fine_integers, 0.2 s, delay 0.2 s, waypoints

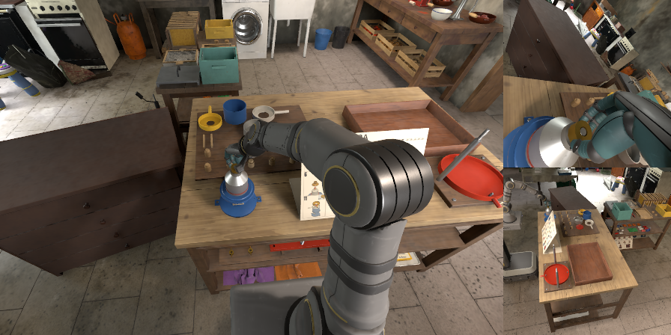R 498 152 196, -1 -1 -100, 80 60 -1, 21, tips 12 23 104, 19 57 105, 3 56 105. Base. Head -6 49. Camera 17 152 741, 66 -7 -75, -10 -99 0
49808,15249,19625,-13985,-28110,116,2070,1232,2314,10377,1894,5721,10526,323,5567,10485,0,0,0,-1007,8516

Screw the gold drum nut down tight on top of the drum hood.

49793,15236,19627,-22043,-22314,58,682,1524,4084,9813,1747,4353,10119,321,4957,10279,0,81,-1,-1008,8514
